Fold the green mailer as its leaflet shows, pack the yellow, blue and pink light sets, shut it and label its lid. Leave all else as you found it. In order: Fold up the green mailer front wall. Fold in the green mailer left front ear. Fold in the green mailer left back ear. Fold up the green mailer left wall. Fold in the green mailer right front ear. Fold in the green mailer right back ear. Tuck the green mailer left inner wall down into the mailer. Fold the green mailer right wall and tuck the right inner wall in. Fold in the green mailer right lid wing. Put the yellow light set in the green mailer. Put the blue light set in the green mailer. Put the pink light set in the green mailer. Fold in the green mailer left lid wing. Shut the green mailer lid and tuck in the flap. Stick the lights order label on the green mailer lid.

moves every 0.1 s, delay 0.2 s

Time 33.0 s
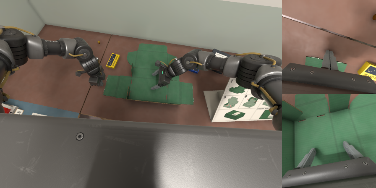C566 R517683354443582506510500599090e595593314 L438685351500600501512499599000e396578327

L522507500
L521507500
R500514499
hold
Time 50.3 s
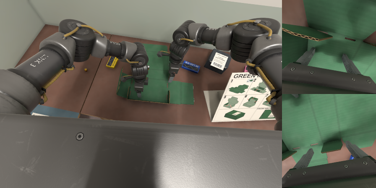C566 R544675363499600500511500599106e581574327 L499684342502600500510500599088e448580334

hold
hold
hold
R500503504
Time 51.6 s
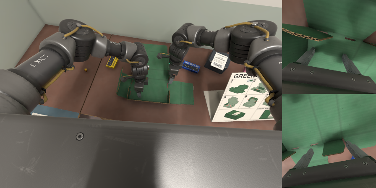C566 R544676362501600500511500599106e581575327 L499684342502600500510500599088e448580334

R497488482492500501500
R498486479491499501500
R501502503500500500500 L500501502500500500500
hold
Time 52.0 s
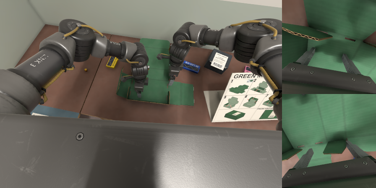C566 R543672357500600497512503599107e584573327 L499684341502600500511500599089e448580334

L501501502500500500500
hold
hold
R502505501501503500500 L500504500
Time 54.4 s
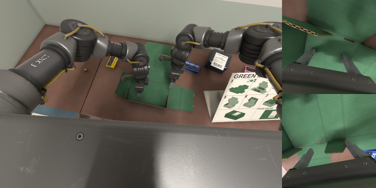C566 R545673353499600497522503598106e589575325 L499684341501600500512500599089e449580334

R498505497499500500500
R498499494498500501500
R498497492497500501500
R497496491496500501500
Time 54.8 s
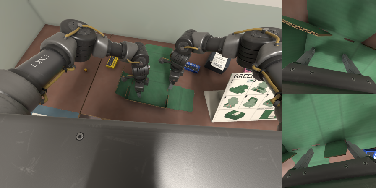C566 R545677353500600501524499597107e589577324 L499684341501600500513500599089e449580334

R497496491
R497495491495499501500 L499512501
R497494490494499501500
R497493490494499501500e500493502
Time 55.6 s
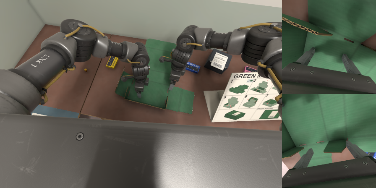C566 R544671349499600495524505597107e591574325 L499684341501600500514500599089e449580334

R498501493
hold
hold
R498502493497501501500
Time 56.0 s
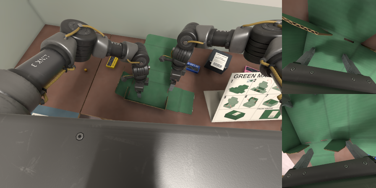C566 R543668346498600491524509597107e591572325 L499684341501600500514500599089e449580334

R497499488498503501500
R496497484496503501500
R495497481494501501500
R495498480493500501500e500497501
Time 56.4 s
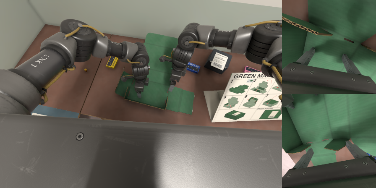C566 R543666344497600492527508596107e593572324 L499684341501600500514500599089e449580334

R495500478494500501500e500493502
R495502478e501496501
R495504480496500501500e501502499
R497505488
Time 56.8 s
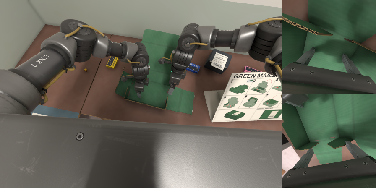C566 R541664337497599489527512595106e594570325 L499684341501600500514500599089e449580334

hold
hold
R500505499497500501500
hold
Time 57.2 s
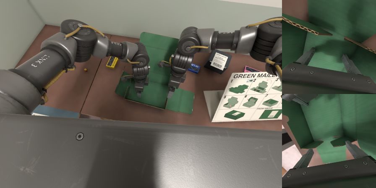C566 R540664333496599488528513595106e594570325 L499684341501600500514500599089e449580334

R499506496
R497508490497500501500
R496510485496500501500
R495511483
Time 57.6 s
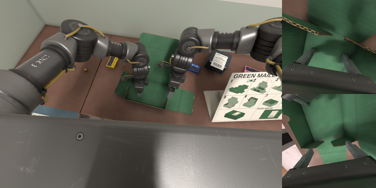C566 R540664332496599487528513595106e595570325 L499684341501600500514500599089e449580334

R496512485498499500505
R497512490503499499500
R499510497505500498500
R501509503503500499497
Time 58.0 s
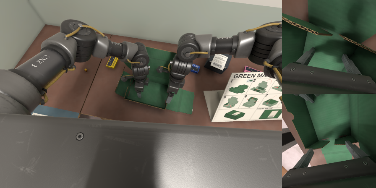C566 R538666326496599488527513595109e595573324 L499684342501600500514500599089e449580334

R502509507502500499478
R503510509505500498500
R502511507505499498460
R501512503502499499465
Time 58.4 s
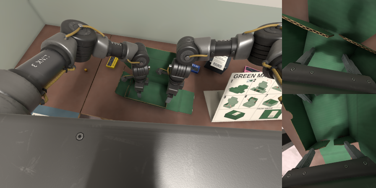C566 R538667327498600495528505596089e594573324 L499684341501600500514500599089e449580334

R501511501499500500500
hold
hold
hold
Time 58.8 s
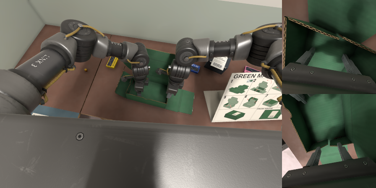C566 R539668329500600500528500596054e594574324 L499684341501600500514500599089e449580334

R500501502500500500500
hold
hold
hold
R500501502500500500500
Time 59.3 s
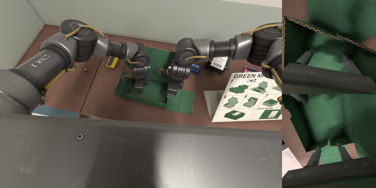C566 R539667330500600501528499596053e594574324 L499684341501600500514500599089e449580334

hold
hold
hold
hold
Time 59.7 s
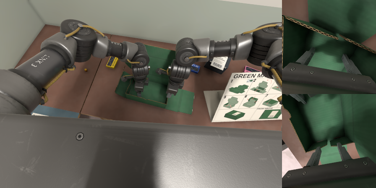C566 R539667330500600502528498596053e594573324 L499684341501600500514500599089e449580334

R500501502
hold
hold
hold
R500502502500500500504 L499499501500498499494
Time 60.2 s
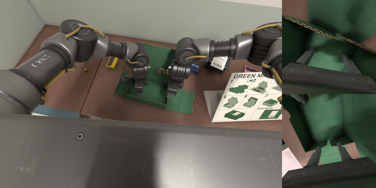C566 R539667330500600501528499596053e594573324 L499684341501600500514500599089e449580334

L498484502499498499473
L496464502499499498500
L494449502499501496460
L491444502499503495466e470460513
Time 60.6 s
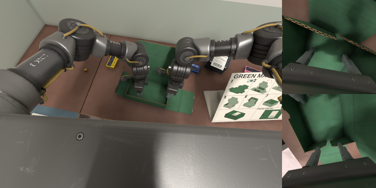C566 R538666329500600502528498596057e593573323 L498682341502600499513500599084e447578334

L488444503499505495460e467461510
L479448506499505495471e461462507
L467457508499505495474
L454473513498504495500
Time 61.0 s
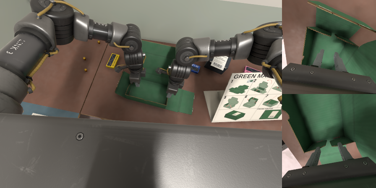C566 R539666329500600502528498596057e593573323 L495660342508600499516500599026e435564339

L445489516498504496500
L441500517499503497500
L443505517499503497500
L455518513
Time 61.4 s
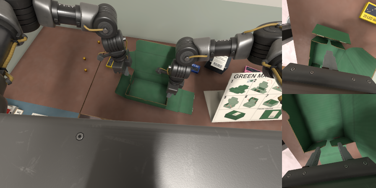C566 R539666329500600502528498596057e594573323 L478648346514599496522500597000e414555338

L470532508500501499500e482515491
L487541504500501499500
L499543502
L507544499501501498500
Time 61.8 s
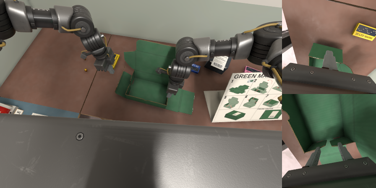C566 R539666329500600502528498596057e594573323 L460655351517598495525500597000e399558332

L511540498503504495500
L519525496510512488500
L526507494518521482500
L524495495526527485500e473507485
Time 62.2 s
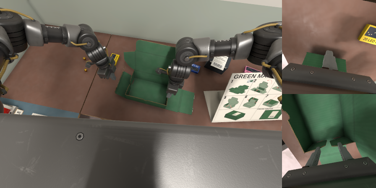C566 R538666329500600502528498596057e593573323 L461672351521598496528498596000e401570331

L522491495532531491500e479504488
L521491496533533501500
L520491496531533509500
L520492496530534513500
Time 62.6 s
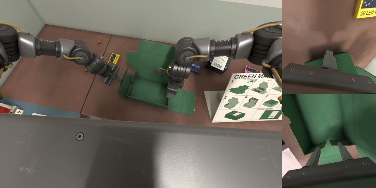C566 R539666329500600502528498596057e594573323 L470672350540590516555462574000e393573326

L519493496528534516500
L514492497523533523500e535486520
L510489498517530529500
L507487500514527532500e559478525
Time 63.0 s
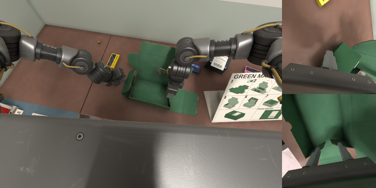C566 R539667329500600502528498596057e594573323 L476668349538586535586453522000e395573328

L506486501511522529500e555487517
L510487500507514519500e545492511
L513491498504507509520e534494507
L510495499
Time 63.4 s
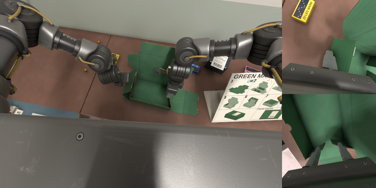C566 R538667329500600502528498596057e593573323 L478664348517589543598490480000e415566336

L504500500500500501540
hold
L500503500500500500532
hold
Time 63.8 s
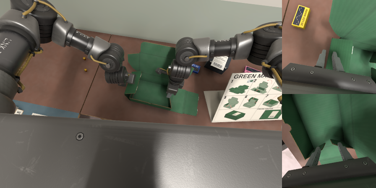C566 R538667329500600502528498596057e593573323 L482662347513588545597499474029e425564338

L500503500
hold
hold
hold
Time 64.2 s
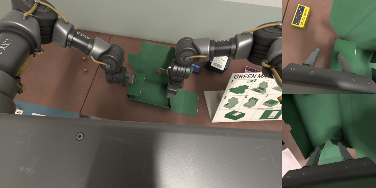C566 R539667329500600502528498596057e593573323 L482662347513588545597499474061e425565338

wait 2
L500500499
hold
L501500499
hold
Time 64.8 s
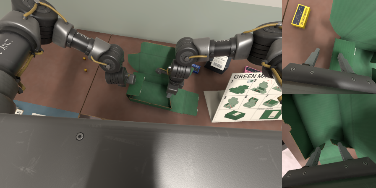C566 R539667329500600502528498596057e593573323 L482663347513588545597499474061e424565338

hold
L500500500
R501504498494499501503
R502504496488499503500
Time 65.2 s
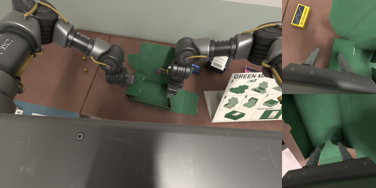C566 R539667329500600502528498596057e593573323 L482662347513588545597499474061e425565338

R503503496485499504500
R505500499486499504500
R506498500489499503513
R506498497
